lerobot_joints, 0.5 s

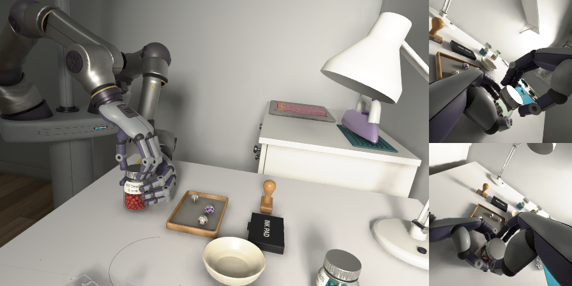R joints -17 63 58 -20 31 -1, 723 -39 99, -1 -1 -100, 89 46 -1, 51, tips 16 17 137, 26 85 138, 6 85 138, -15 85 133. L joints -9 73 87 -25 -51 76, 724 -39 54, 30 -93 -20, -95 -31 2, 47, tips 16 -18 137, 25 -81 138, 5 -83 138, -15 -85 134. Camera 1306 -309 374, -73 61 -31, 62 78 9
{"right_j1.pos": -17.4, "right_j2.pos": 62.6, "right_j3.pos": 57.9, "right_j4.pos": -20.1, "right_j5.pos": 30.7, "right_j6.pos": -1.2, "right_grip.pos": 48, "right_thumb_x.pos": 16.4, "right_thumb_y.pos": 17.1, "right_thumb_z.pos": 137.0, "right_index_x.pos": 25.5, "right_index_y.pos": 84.9, "right_index_z.pos": 137.8, "right_middle_x.pos": 5.5, "right_middle_y.pos": 84.7, "right_middle_z.pos": 137.9, "right_ring_x.pos": -14.9, "right_ring_y.pos": 85.1, "right_ring_z.pos": 133.4, "left_j1.pos": -9.1, "left_j2.pos": 72.8, "left_j3.pos": 87.1, "left_j4.pos": -25.2, "left_j5.pos": -50.9, "left_j6.pos": 75.5, "left_grip.pos": 45, "left_thumb_x.pos": 16.4, "left_thumb_y.pos": -18.1, "left_thumb_z.pos": 136.5, "left_index_x.pos": 25.1, "left_index_y.pos": -80.7, "left_index_z.pos": 137.8, "left_middle_x.pos": 5.5, "left_middle_y.pos": -82.5, "left_middle_z.pos": 138.0, "left_ring_x.pos": -14.8, "left_ring_y.pos": -85.1, "left_ring_z.pos": 133.6}

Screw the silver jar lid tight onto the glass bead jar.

{"right_j1.pos": -14.5, "right_j2.pos": 70.7, "right_j3.pos": 32.2, "right_j4.pos": 3.8, "right_j5.pos": 53.1, "right_j6.pos": -41.1, "right_grip.pos": 41, "right_thumb_x.pos": 16.7, "right_thumb_y.pos": 23.8, "right_thumb_z.pos": 136.1, "right_index_x.pos": 25.4, "right_index_y.pos": 81.6, "right_index_z.pos": 137.8, "right_middle_x.pos": 5.5, "right_middle_y.pos": 82.8, "right_middle_z.pos": 137.9, "right_ring_x.pos": -14.7, "right_ring_y.pos": 78.8, "right_ring_z.pos": 133.4, "left_j1.pos": -9.1, "left_j2.pos": 72.9, "left_j3.pos": 87.0, "left_j4.pos": -25.1, "left_j5.pos": -50.9, "left_j6.pos": 75.4, "left_grip.pos": 31, "left_thumb_x.pos": 14.9, "left_thumb_y.pos": -54.3, "left_thumb_z.pos": 126.5, "left_index_x.pos": 24.2, "left_index_y.pos": -60.3, "left_index_z.pos": 132.9, "left_middle_x.pos": 5.5, "left_middle_y.pos": -68.8, "left_middle_z.pos": 133.8, "left_ring_x.pos": -13.8, "left_ring_y.pos": -79.1, "left_ring_z.pos": 132.5}
